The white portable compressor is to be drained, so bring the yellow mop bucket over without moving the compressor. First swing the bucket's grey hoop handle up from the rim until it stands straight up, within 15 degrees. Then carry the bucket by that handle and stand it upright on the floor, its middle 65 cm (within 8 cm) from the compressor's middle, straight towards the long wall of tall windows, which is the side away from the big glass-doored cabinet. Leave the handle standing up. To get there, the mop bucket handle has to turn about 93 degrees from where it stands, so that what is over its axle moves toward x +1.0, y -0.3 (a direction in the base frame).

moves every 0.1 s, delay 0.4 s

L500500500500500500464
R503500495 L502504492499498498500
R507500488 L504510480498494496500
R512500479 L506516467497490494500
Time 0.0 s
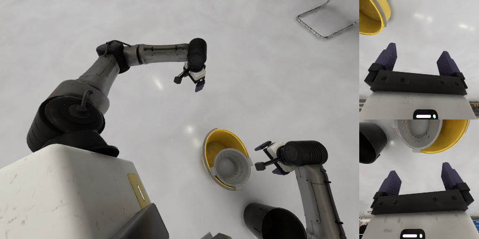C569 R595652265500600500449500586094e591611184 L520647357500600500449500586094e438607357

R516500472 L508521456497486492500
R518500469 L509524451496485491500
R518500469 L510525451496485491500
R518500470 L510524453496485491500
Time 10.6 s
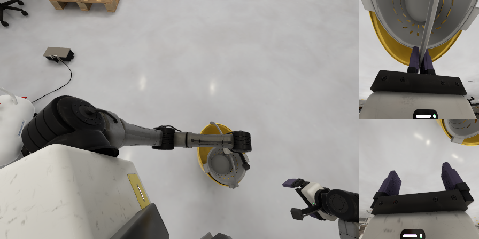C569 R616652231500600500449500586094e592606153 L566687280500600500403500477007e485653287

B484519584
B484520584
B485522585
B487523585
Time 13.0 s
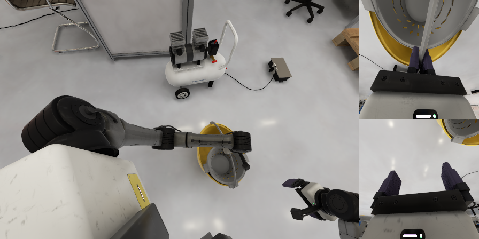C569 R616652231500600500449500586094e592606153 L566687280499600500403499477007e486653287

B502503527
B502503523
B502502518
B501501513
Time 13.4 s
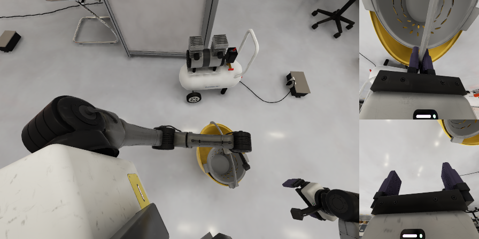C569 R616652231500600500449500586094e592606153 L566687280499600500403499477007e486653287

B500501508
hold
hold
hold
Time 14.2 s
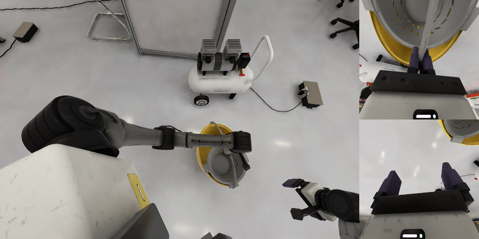C569 R616652231500600500449500586094e592606153 L566687280499600500403499477007e486653287

hold
hold
hold
L500506502
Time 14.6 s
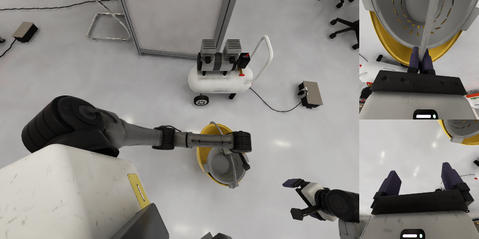C569 R616652231500600500449500586094e592606153 L566687280499600500403499477007e486653287

L499516503500500499500
L498523503
L498525502
L499523502
L500517503
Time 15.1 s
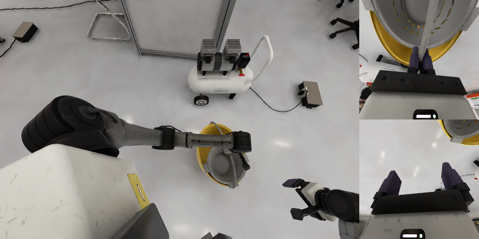C569 R616652231500600500449500586094e592606153 L566689281500600500403500477007e484654287

L500510502
L500506501
L501504501
L501502500499500500500
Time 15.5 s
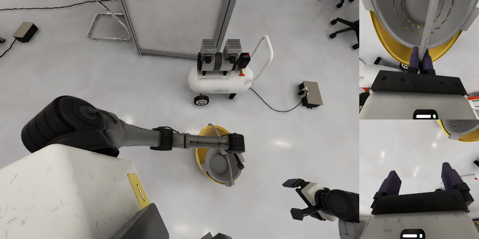C569 R616652231500600500449500586094e592606153 L565701282500600500403500477008e483655286

hold
L501500499
hold
hold
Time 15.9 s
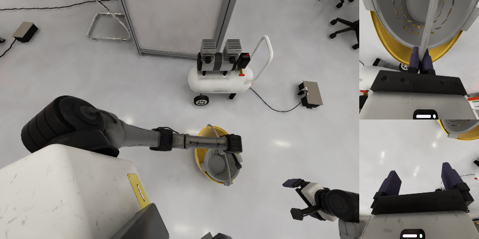C569 R616652231500600500449500586094e592606153 L565704282500600500403500477007e483655286

L501502499500500499522
hold
L500502499500500500500
hold
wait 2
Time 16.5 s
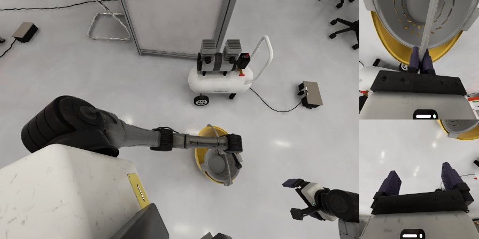C569 R616652231500600500449500586094e592606153 L565705282500600500403500477008e483655286

hold
hold
L500496500500500500540
L500488500500500500540
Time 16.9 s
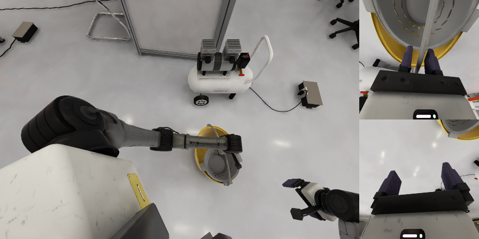C569 R616652231500600500449500586094e592606153 L565705282500600500403500477029e483655286

L500477500500500500540
L500467500500500500540e501499506
L500461500500500500540e503498507
L500460501500500500540e505497505
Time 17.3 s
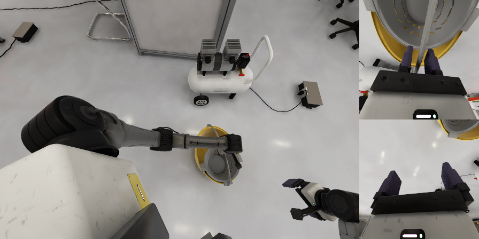C569 R616652231500600500449500586094e592606153 L565703282500600500403500477029e483655286

L500464500500500500539
L500470500
L500480499
L500492500
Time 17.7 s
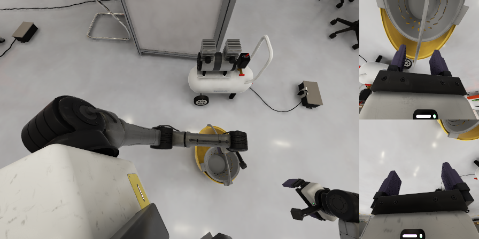C569 R616652231500600500449500586094e592606153 L565686282501600500403501477064e484654288

hold
hold
hold
hold
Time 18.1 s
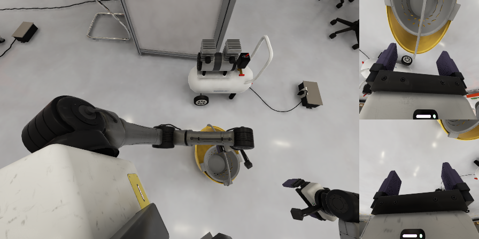C569 R616652231500600500449500586094e592606153 L565677282501600500403501477094e486653288

hold
L500500499
hold
hold
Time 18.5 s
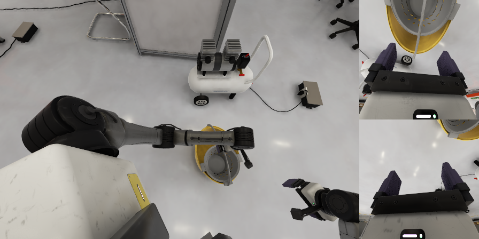C569 R616652231500600500449500586094e592606153 L565678282500600500403500477094e486653289

hold
hold
hold
hold
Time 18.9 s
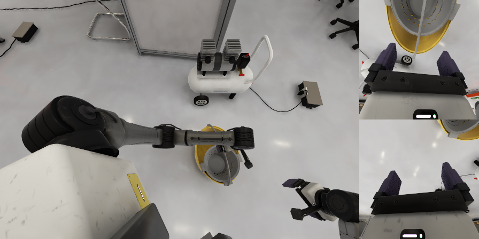C569 R616652231500600500449500586094e592606153 L565678282500600500403500477094e486653288

done
